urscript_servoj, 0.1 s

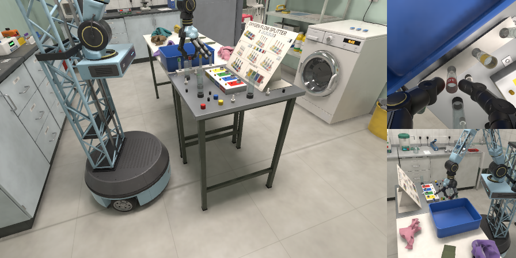R joints -7 21 17 128 -11 32 55, 515 185 904, 0 1 -100, 92 -39 0, 21, tips 0 -23 176, 30 122 159, 0 21 178, -30 122 159. Torso joints 457. Base. Camera 518 -1096 1290, -1 80 -60, 100 -3 -5
servoj([-0.1288, 0.3637, 0.2892, 2.2404, -0.1837, 0.5558, 0.9601])
rq_move(219)
set_thumb([0.000, -0.023, 0.176])
set_index([0.030, 0.122, 0.159])
set_middle([0.000, 0.021, 0.178])
set_ring([-0.030, 0.122, 0.159])
set_torso([0.457])
set_base([0.000, 0.000, 0.0000])

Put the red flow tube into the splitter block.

servoj([-0.1303, 0.3647, 0.2879, 2.2432, -0.1851, 0.5509, 0.9623])
rq_move(234)
set_thumb([0.000, -0.018, 0.176])
set_index([0.030, 0.125, 0.157])
set_middle([0.000, 0.016, 0.178])
set_ring([-0.030, 0.125, 0.157])
